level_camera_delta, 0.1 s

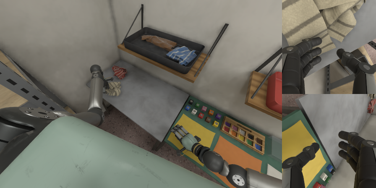R 221 669 175, -36 65 67, -39 -76 52, 40, tips 0 -30 145, 23 28 147, 0 28 147, -23 28 146. L -316 724 558, 1 100 0, 21 0 -98, 31, tips 0 25 145, 23 -23 147, 0 -23 147, -23 -24 146. Base. Head 23 54. Camera 767, 0 81 58, 100 0 0

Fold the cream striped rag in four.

R500500500500500500501t500500500i500500500m500500500r500500500 L497509507497498500496t500496499i500502499m500502499r500502499 B500500500 E499500
